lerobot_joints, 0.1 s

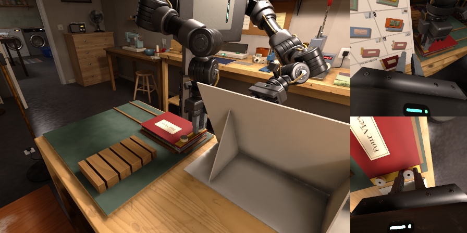R joints 84 16 -107 61 -71 4 106, 619 -201 56, -1 0 -100, -51 86 0, 25. L joints 56 5 -40 52 -60 -4 -163, 665 -67 136, 20 -86 -48, -98 -14 -15, 15. Torso joints 834. Base. Camera 1156 -391 413, -86 17 -48, 19 98 0
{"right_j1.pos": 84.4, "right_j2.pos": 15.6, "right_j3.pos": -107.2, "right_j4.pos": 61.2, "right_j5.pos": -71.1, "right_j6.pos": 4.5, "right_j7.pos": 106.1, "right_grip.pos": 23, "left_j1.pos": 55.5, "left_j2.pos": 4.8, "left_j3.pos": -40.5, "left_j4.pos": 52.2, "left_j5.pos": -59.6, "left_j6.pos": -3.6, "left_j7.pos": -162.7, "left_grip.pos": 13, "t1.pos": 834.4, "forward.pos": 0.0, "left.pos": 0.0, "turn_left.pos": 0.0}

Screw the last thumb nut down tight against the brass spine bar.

{"right_j1.pos": 83.7, "right_j2.pos": 15.9, "right_j3.pos": -105.1, "right_j4.pos": 60.9, "right_j5.pos": -72.3, "right_j6.pos": 3.1, "right_j7.pos": 135.2, "right_grip.pos": 13, "left_j1.pos": 55.5, "left_j2.pos": 4.8, "left_j3.pos": -40.5, "left_j4.pos": 52.3, "left_j5.pos": -59.6, "left_j6.pos": -3.7, "left_j7.pos": -162.7, "left_grip.pos": 13, "t1.pos": 833.8, "forward.pos": 0.0, "left.pos": 0.0, "turn_left.pos": 0.0}
